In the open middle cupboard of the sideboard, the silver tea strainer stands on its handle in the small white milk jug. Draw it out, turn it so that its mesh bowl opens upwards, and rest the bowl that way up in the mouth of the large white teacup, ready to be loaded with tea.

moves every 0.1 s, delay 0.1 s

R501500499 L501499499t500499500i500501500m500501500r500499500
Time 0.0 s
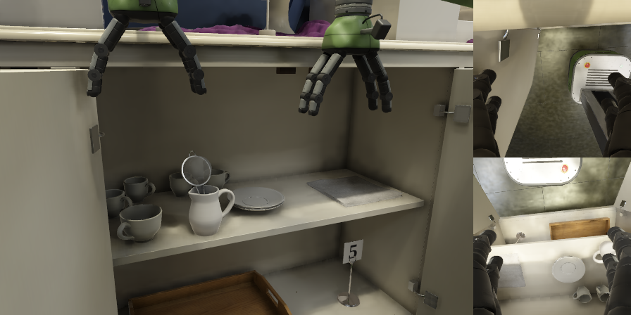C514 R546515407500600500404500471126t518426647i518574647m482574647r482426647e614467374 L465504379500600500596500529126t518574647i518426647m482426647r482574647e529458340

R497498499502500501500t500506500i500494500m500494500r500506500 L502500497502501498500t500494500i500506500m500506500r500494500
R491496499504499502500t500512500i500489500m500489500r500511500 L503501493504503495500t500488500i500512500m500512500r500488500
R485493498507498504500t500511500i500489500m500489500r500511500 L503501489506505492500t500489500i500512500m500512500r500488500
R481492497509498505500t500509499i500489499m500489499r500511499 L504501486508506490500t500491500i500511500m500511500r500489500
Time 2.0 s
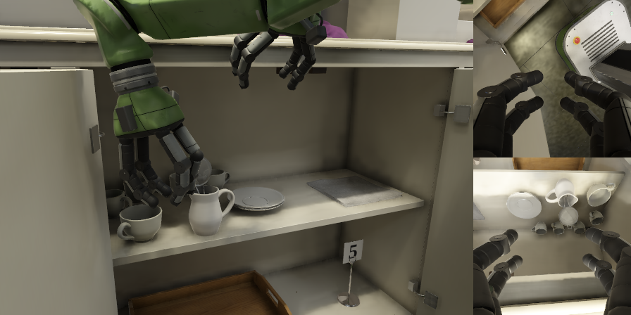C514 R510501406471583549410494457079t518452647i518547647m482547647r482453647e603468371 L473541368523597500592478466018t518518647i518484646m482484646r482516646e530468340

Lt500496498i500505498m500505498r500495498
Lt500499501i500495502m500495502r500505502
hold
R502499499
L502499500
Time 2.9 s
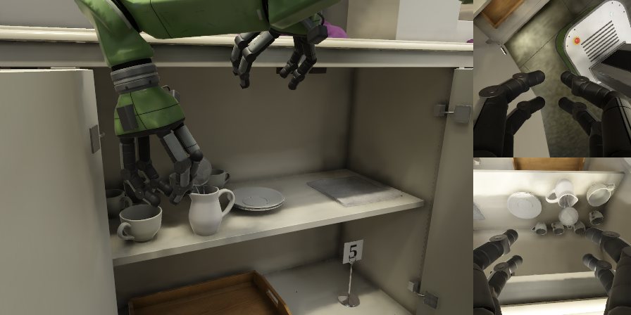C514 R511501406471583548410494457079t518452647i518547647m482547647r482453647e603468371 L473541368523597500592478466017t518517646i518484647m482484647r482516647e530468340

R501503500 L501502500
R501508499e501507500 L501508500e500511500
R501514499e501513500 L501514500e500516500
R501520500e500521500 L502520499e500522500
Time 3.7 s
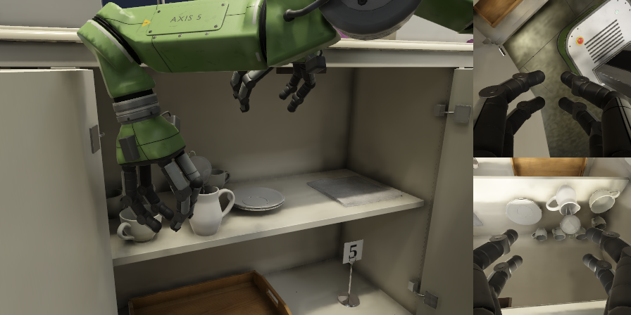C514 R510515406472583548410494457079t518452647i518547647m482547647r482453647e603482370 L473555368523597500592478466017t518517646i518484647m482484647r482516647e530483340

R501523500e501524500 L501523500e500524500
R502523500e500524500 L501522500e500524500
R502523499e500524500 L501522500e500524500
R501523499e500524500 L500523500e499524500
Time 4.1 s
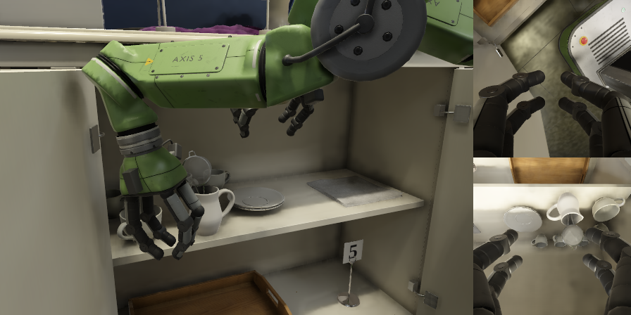C514 R511525406471583548410494457079t518452647i518547647m482547647r482453647e604492370 L473565368523597500592478466017t518517646i518484647m482484647r482516647e530493340

R501523500e500524500 L501523500e499524500
R501524500e500524500 L501524500e500524500
R501522500e500523500 L501522500e500523500
R501521500e500523500 L501522499e500523500
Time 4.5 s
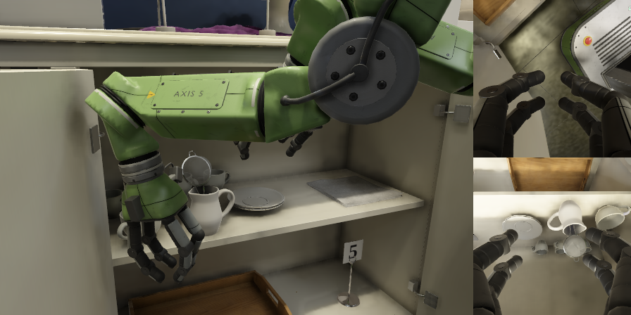C514 R511535406471583548410494457079t518452647i518547647m482547647r482453647e604501370 L473575368523597500592478466017t518517646i518484647m482484647r482516647e530503340

R501522500e500523500 L501521499e500523500
R501522499e500523500 L501522500e500523500
R501522499e500523500 L500521500e499522500
R501519500e499522500 L500519500e500522500
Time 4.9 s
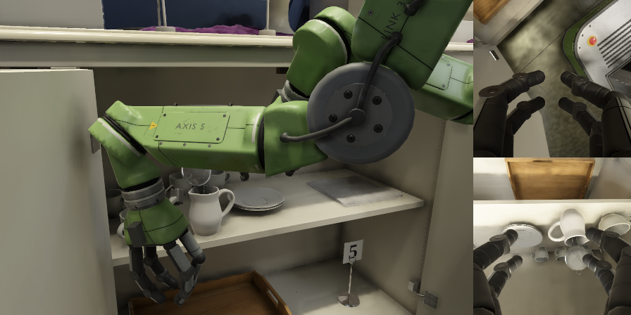C514 R511544405471583548410494457079t518452647i518547647m482547647r482453647e603511370 L473584368523597500592478466017t518517646i518484647m482484647r482516647e529512340

R501514500e499520500 L501514500e501521500
R501508500e499513500 L501509500e501513500
L501503499
hold
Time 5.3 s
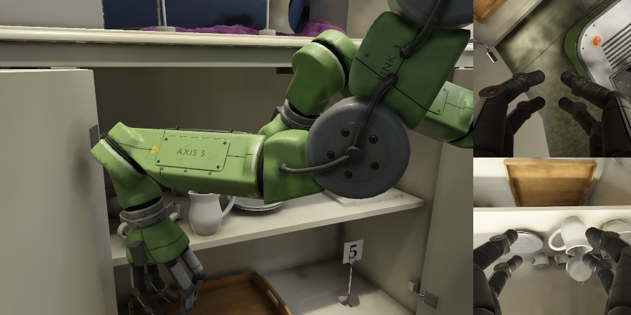C514 R511550406471583548410494457079t518452647i518547647m482547647r482453647e603517371 L473589368523597500592479466017t518517646i518484647m482484647r482516647e530518340

hold
hold
R491499506503499502500 L502501507503502500500
R481498513507498503500 L503503514506504500500
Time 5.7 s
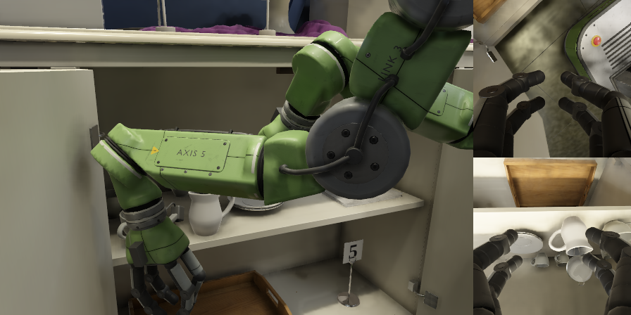C514 R510550406471582549410494457079t518452647i518547647m482547647r482453647e602516371 L473589368523597501592479466017t518517646i518484647m482484647r482516647e530517340

R472497519511497504500 L504504520509505501500
R467496523514497505500 L505505524511505501500
R463496526515496507500 L505505526512506501500
R463496526516496507500 L505505527512506501500
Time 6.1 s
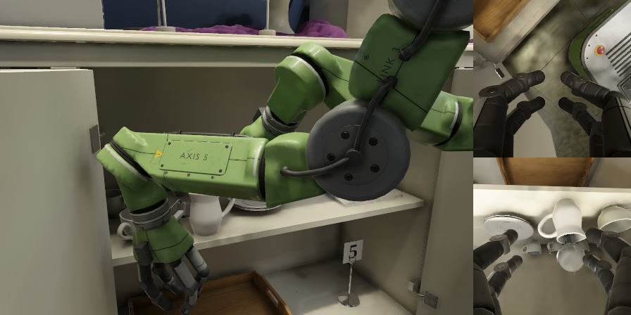C514 R498548415465572560412497452079t518452647i518547647m482547647r482453647e595515371 L475591378523597512589484457018t518517646i518484647m482484647r482516647e530518339

R466496523514496506500 L505505524511505501500
R471496519512497505500 L505504519510504500500
R480497514509498504500 L503502513507503500500
R488498509506498503500 L502501508505502500500
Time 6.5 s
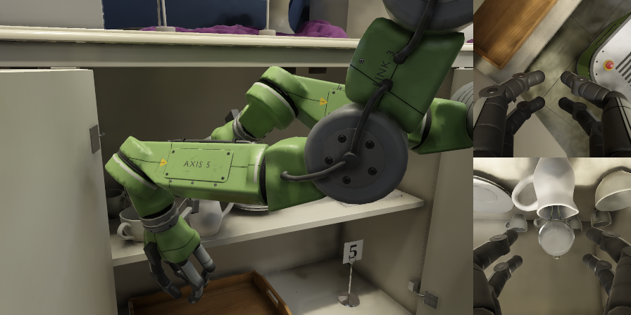C514 R484547424457557570414500448079t518452647i518547647m482547647r482453647e587513373 L477593387524594524586492449018t518517646i518484647m482484647r482516647e530519340

R495499504
hold
L501499500
hold
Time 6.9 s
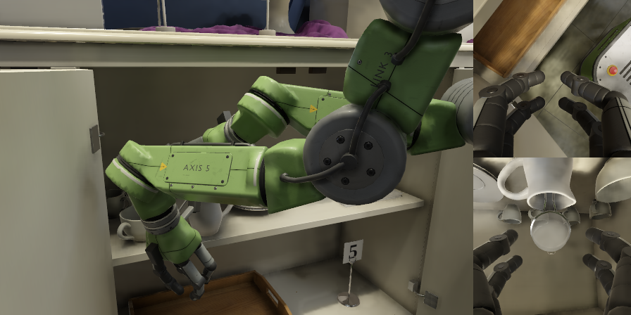C514 R481546426455554572415500447079t518452647i518547647m482547647r482453647e586513373 L477594389524593526585493448018t518517646i518484647m482484647r482516647e530519340

R500500501
R497504507501500500500
R494508513502500501500
R491511517
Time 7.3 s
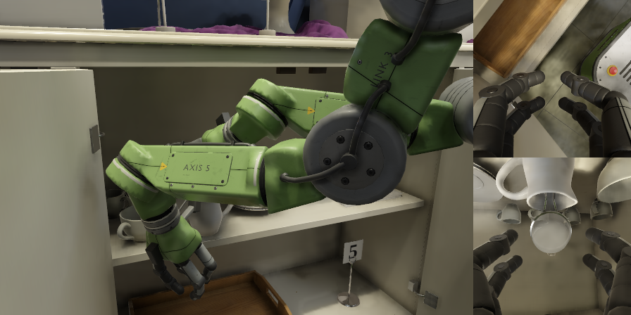C514 R480548429455553572415500447079t518452647i518547647m482547647r482453647e585513374 L477594389524593526585493448018t518517646i518484647m482484647r482516647e530519340

R491513519501500501500
R491512518501500501500
R493509514501500500500t500504500i500497500m500497500r500503500
R496505509501500500500t500506500i500495500m500495500r500505500
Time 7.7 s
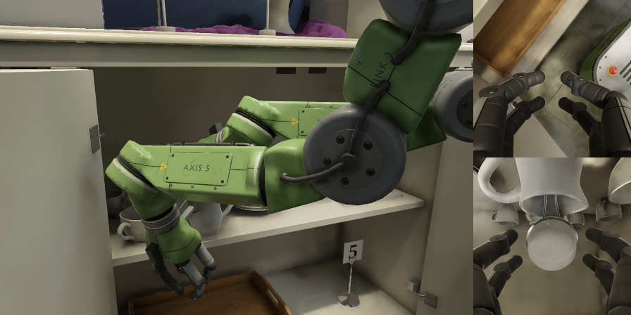C514 R476553436455551573415500447078t518453647i518547647m482547647r482453647e579510377 L477594389524593526585493448018t518517646i518484647m482484647r482516647e530519340

R498502504
R500501501t500505500i500495500m500495500r500505500
Rt500504500i500495500m500495500r500505500
Rt500504500i500495500m500495500r500505500
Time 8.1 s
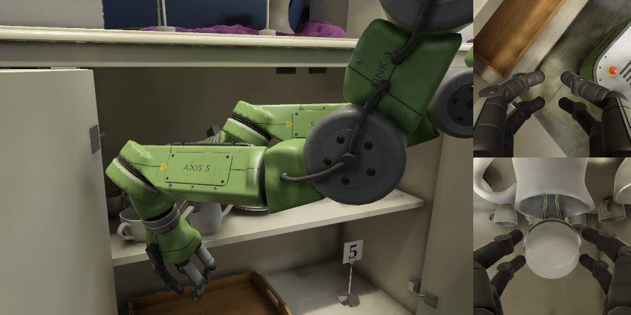C514 R475554438455551573415501447066t518460647i518541647m482541647r482459647e578510378 L477594389524593526585493448018t518517646i518484647m482484647r482516647e530519339

Rt500505500i500495500m500495500r500505500
Rt500505500i500495500m500495500r500505500
Rt500505500i500495500m500495500r500505500
Rt500505500i500495500m500495500r500505500
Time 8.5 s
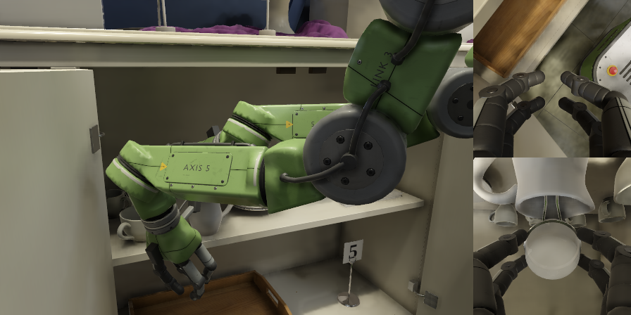C514 R475554438455551573415501447054t518465647i518536647m482536647r482464647e578510378 L477594389524593526585493448018t518517646i518484647m482484647r482516647e530519340

Rt500505500i500495500m500495500r500505500
R502494500501499502500t500499500i500499500m500499500r500505500 L502495502501500500500
R503486500502498505500t500504499i500494499m500494499r500505499 L504487507503501498500
R506478499504497508500t500509498i500486497m500486497r500513497 L506480511506501497500
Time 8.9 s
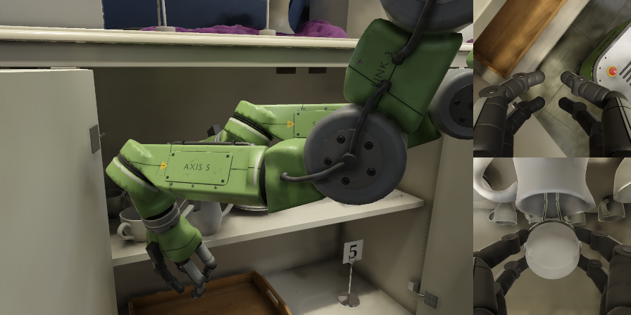C514 R475552438452549573416499446052t518466647i518534647m482535647r482467647e581511377 L477592390525593528585493447018t518517646i518484647m482484647r482516647e530519339

R508472498506497511500t500515497i500478495m500478495r500520495 L507475514508501496500
R511468498507496513500t500515497i500479495m500479495r500520495 L509471516509500495500
R512465497507495514500 L509467518509501494500
R516465497507495515500t500514496r500520495 L510466519510501493500
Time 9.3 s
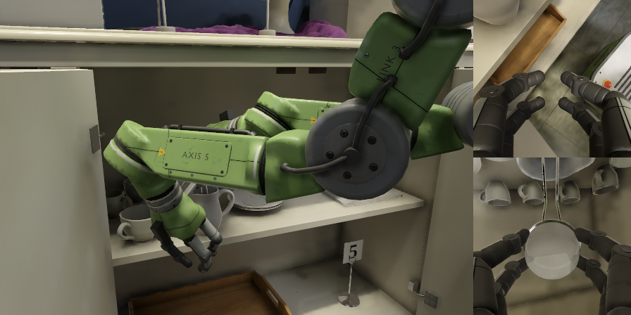C514 R479539437441534574420490441048t519468647i518532646m482532646r482468646e591516376 L481580397531587538584494446018t518517646i518484647m482484647r482516647e530517339

R518465497507495516500 L510466520510501493500
R521470497505495516500 L510466520510501493500
R523475498502494515500 L510466520511501493500
R527484501498494514500 L510465520511501493500
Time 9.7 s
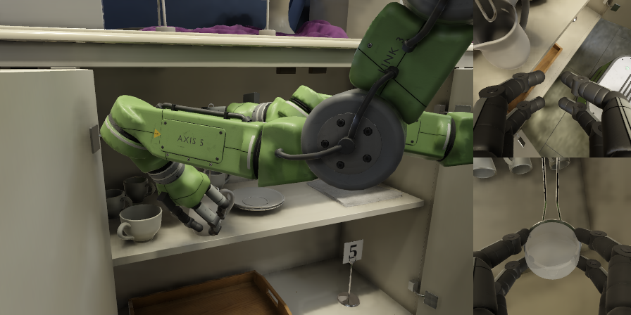C514 R487526436430515570428477434048t519469646i518532646m482532646r482468646e605520374 L485566406540577549582494444018t518517646i518484647m482484647r482516647e529515340

R531493504493495513500 L510465520511501493500
R533500505490495512500 L510467519510501494500e496499502
R533503506488494512500 L510468519510501494500
R530505506489495511500 L509472516509501495500
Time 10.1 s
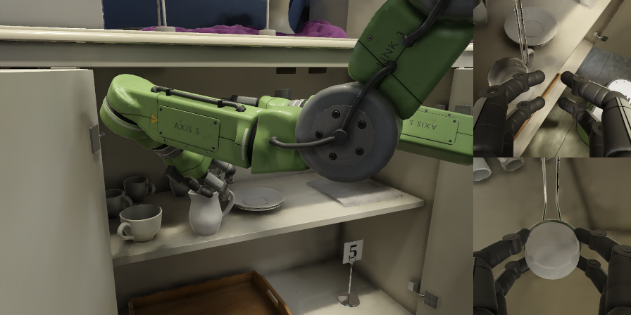C514 R499525437423511562440456433048t519469646i518532646m482532646r482468646e619522371 L489552414546566559581495442018t518517646i518484647m482484647r482516647e528514341

R525505506491496510500 L507477513507501495500
R519505505493497508500 L505483509505500496500
R513504504495498506500 L504488506504500498500
R507502502498499504500 L503493503
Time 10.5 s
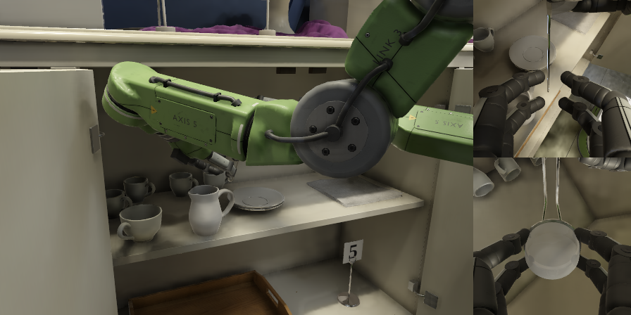C514 R507527439419509558449443436048t519469646i518532646m482532646r482468646e626522367 L491544419550559564581495441018t518517646i518484647m482484647r482516647e527513341

hold
L500499500
hold
hold
hold
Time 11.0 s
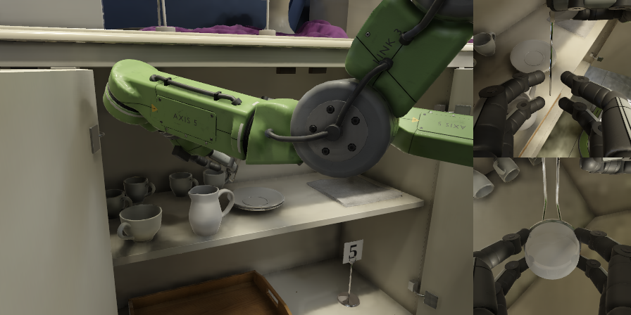C514 R508527440418508557450442436048t519469646i518532646m482532646r482468646e627522367 L491543419550558564581496441018t518517646i518484647m482484647r482516647e527513341

L503502503501500499500
L505505507
L507508509
L508509510501500500500
L509508510
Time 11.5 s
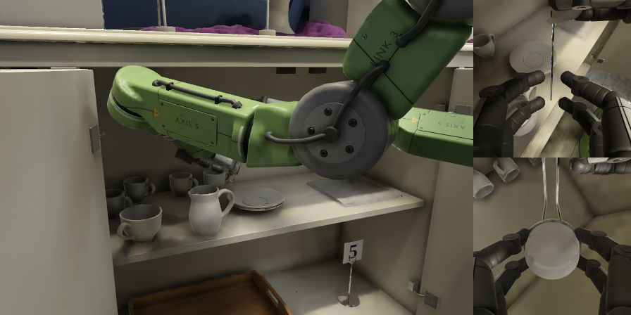C514 R508527440419508557450442436048t519469646i518532646m482532646r482468646e627522367 L493546422551557565580495441018t518517646i518484647m482484647r482516647e527514341

L507507509501500500500t500498500i500503500m500503500r500497500
L505505506501500500500t500495500i500505500m500505500r500495500
L504503504i500505500m500505500
Lt500495500i500505500m500505500r500495500
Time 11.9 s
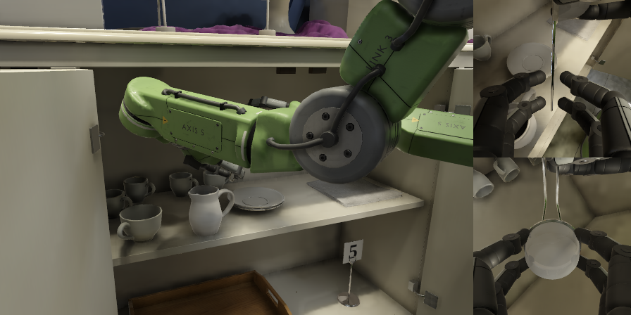C514 R508527440419508557450442436048t519469646i518532646m482532646r482468646e627522367 L496549426551556565580496441012t518514646i518486647m482486647r482514647e527514341

L501500500t500495500i500505500m500505500r500495500
Li500505500m500505500r500495500
Lt500495500i500505500m500505500r500495500
Lt500495500i500505500m500505500r500495500
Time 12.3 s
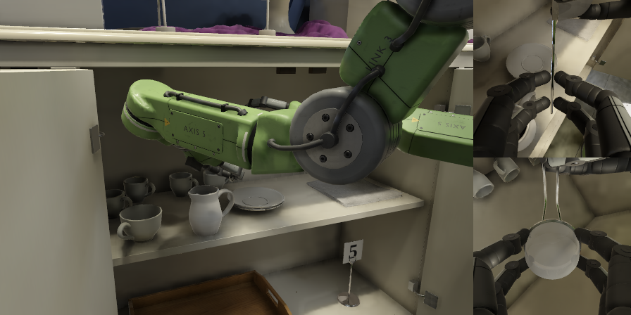C514 R508527440418508557450442436048t519469646i518532646m482532646r482468646e627522367 L496549426551556565580496441002t518509647i518491647m482491647r482509647e527514341

Lt500496498i500507497m500507497r500493497
Rt499510498i501485497m501485497r501515497 Lt500489494i500519490m500519490r500481490
Rt500503499i500495499m500495499r500505499 Lt500481488i500529481m500529481r500471481
Rt500499500i500501500m500501500r500499500 Lt500479488i500531480m500530480r500469480
Rt500499500i500501500m500501500r500499500 Lm500529481r500471481
